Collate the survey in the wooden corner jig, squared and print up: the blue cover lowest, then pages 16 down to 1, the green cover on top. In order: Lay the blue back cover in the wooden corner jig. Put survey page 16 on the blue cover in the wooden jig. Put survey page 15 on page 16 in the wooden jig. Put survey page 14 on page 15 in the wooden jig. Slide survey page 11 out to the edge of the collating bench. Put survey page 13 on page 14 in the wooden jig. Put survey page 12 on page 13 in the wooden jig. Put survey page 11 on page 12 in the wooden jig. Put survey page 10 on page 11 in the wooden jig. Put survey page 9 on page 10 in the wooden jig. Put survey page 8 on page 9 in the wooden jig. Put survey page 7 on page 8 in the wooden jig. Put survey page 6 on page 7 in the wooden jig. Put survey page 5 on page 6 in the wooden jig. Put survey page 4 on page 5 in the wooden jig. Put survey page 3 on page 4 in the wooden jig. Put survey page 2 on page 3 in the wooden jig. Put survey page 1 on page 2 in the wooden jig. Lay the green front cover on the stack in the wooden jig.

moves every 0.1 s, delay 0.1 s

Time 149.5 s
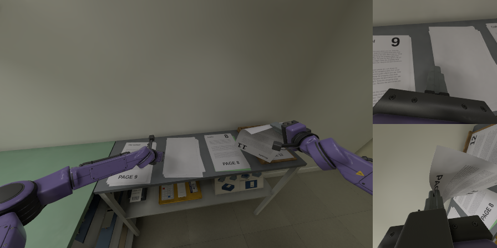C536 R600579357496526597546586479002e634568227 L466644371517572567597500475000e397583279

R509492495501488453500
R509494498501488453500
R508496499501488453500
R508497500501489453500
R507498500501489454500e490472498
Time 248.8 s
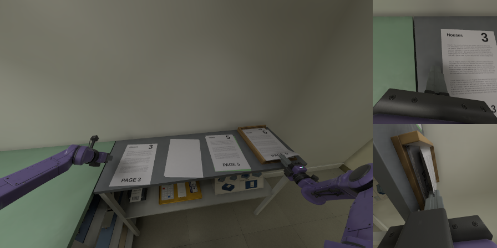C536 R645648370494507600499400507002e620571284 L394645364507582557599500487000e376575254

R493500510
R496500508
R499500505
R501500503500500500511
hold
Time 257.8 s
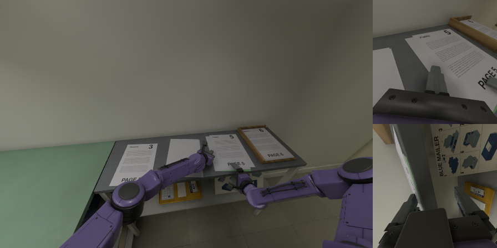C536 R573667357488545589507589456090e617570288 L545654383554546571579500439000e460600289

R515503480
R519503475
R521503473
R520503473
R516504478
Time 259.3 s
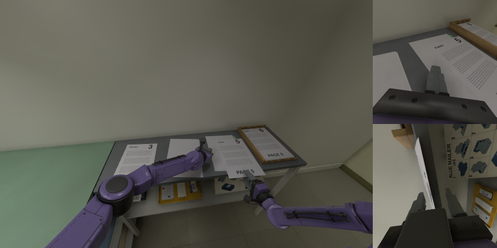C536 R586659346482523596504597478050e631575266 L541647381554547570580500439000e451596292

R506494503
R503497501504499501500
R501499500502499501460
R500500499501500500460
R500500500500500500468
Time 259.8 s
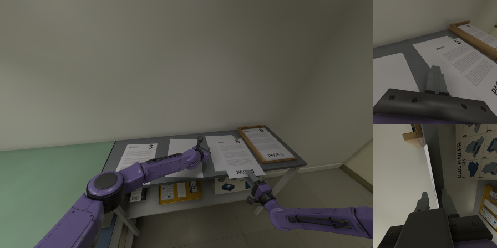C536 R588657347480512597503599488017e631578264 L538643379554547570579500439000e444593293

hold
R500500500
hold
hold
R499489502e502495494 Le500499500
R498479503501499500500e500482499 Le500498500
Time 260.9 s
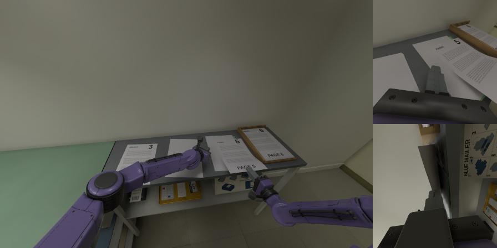C536 R587647349478512597503599489002e629567268 L537644379554547570579500439000e444593293

R503437531501498500500
R503436534501497500500
R504436535502497500500e467446501
R504436536502496500500e463449502
R504437536502495501500e459453504
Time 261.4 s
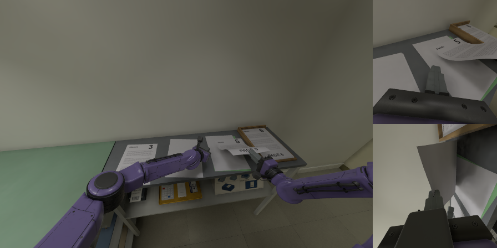C536 R589623360475511596503599490002e618542273 L538644379554547570579500439000e444593293

R504437537503494501500e458459505
R505437537503493501500e465468502
R509438538504494501500
R515441539505494501500
R526449538507497502500
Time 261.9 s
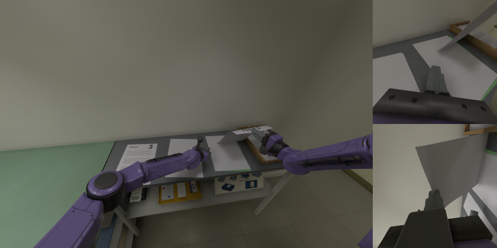C536 R591599375467507594502600493002e604527273 L538644379554547570579500439000e444592293

R539458537509500503500
R553471530507504503500
R563482523504508501500
R567490523501510500500
R565495527500511500500
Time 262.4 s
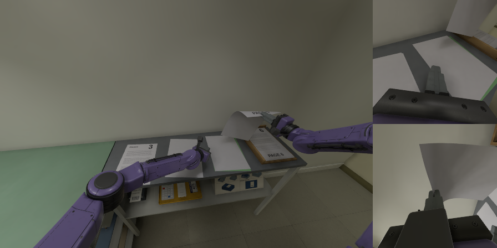C536 R606583388467499594500600501002e604529276 L538644379554547570579500439000e444592293

R559498537501509500500
R552501547503507501500
R551504550504504501500
R551507546
R545519524
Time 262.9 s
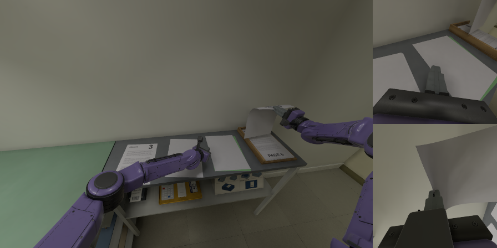C536 R628582403477497597499600503002e606541286 L538644379554547570579500439000e444592293

R535532499499500500500
R524541473498500499500
R517543456497500499500e520500482
R512543447497500499500e522491474
R508543444496499499500
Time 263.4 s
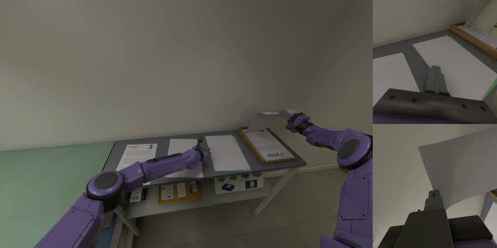C536 R642593403477497597500600503002e610555290 L537644379554547570579500439000e444592293

R506547445496498499500
R506550448496498499500
R505555452496499499500
R505558455
R505561459497500499500e518526488
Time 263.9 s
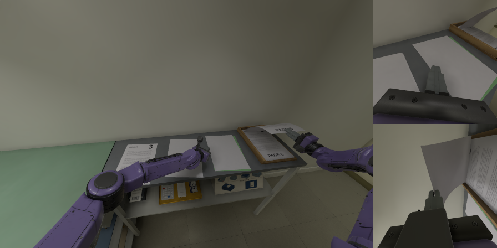C536 R645611383476502597501600498002e617554282 L538644379554547570579500439000e444592293

R505563463497500499500e518533489
R504565467497499500500
R503565470497499500500
R504555475
R503543481
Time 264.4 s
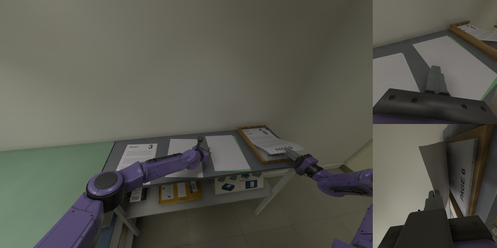C536 R647636369476506597501600494002e623567279 L537643379554547570579500439000e444592293

R502526488
hold
R500505498
hold
hold
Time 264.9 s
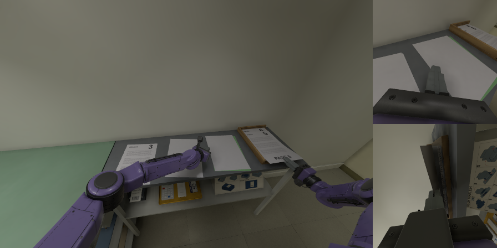C536 R647647364476507597502600493002e624575278 L537644379554547570579500439000e444592293

hold
R497500507
R495500514500501500500
R493500521
R492500523
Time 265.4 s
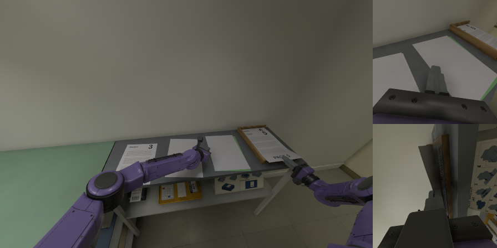C536 R647647366476507597502600493002e624575279 L538644379554547570579500439000e444592293

R492500520
R492500515
R494500511
R497500508
hold
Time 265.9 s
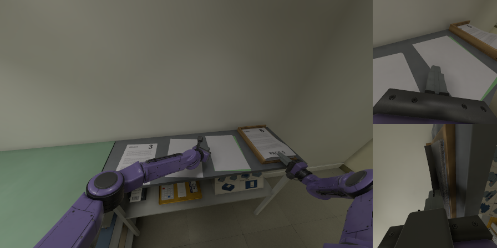C536 R644647373477507597502600493002e621577283 L537644379554547570579500439000e444592293

R500500503500500500511
hold
hold
hold
R500499499
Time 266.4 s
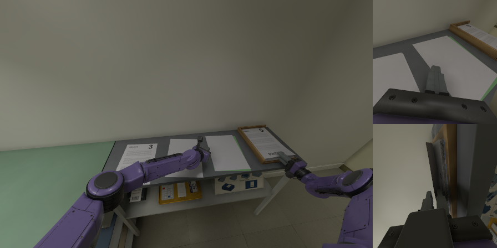C536 R644647374477507597501600493013e620577284 L538644379554547570579500439000e444592293

R501499496
R501500492
R501500489
R501500488e507497491
R501499488
R502500487
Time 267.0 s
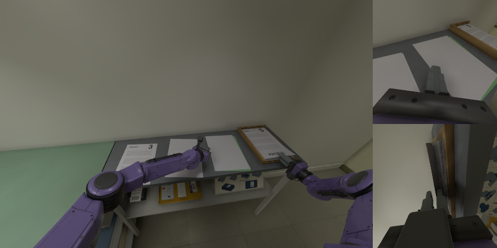C536 R644647371477507597502600493013e622576282 L538644379554547570579500439000e444592293

R503499482
R504499477
R502499481
R501499488
hold
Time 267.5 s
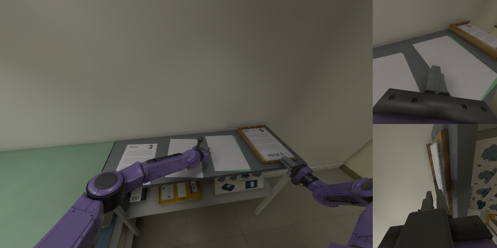C536 R646647364477507597501600493013e625574278 L538644379554547570579500439000e444592293

hold
hold
hold
R488499484499501500500 L483497487499496501500
R475499470498502500505 L465494473497492502500
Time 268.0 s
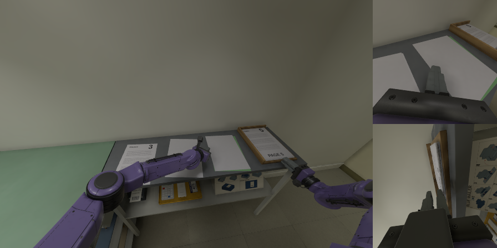C536 R646647363477507597502600493013e625574277 L538644379554547570579500439000e444592293

R458500464497504501500 L449491462496489503500e440491497
R445500467496505501507 L442490457495488503500
R436501473496505501500 L439492457494488502500
R433503477495504501508 L438495460492488502500
R431504480495503500500 L437500462491489502500
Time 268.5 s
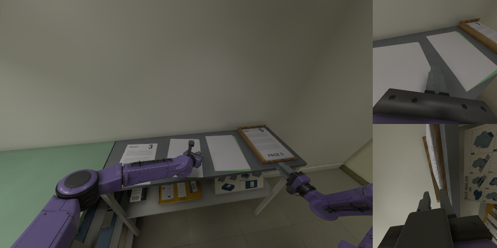C536 R631647353482511598500599489025e625563275 L521641367543552574586500450000e424589292

R430505482495501499507e498490499 L435502463491489502500
R428506484495498498500e500497499 L434507463490489503500
R427507486496496497507 L433510464489488504500
R427509488496493496500 L433516466488488506500
R426510490496491495507 L437520469488488507500
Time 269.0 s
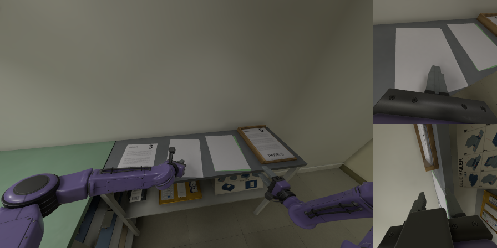C536 R604650346483517597501599483047e624559275 L496642353531561573593497463000e404583284

R426511490496490494500 L452523477490491506500
R426511490495491494507 L470524487493494504500
R427511489494493495500 L485519494
R428512488494495496507
R429512487493498497500
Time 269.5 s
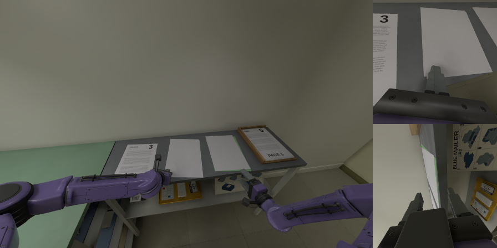C536 R575654342475524594511597478061e625566277 L478650345519571568596500474000e395582278

R429513485492501498507
R430513483490505499500
R430513482489507500507
R430514483489509501500
R431514487489509501507
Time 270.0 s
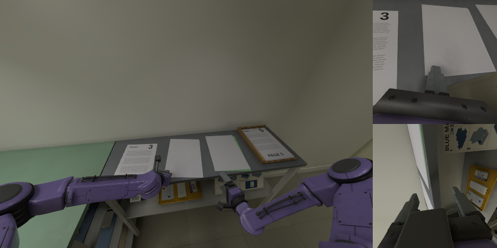C536 R548658337478534591512594468082e613575292 L478651344518572567597500474000e395582278

R434514498490509501500
R439513511492507501503
R452511520494505501500
R467508522
R482504517
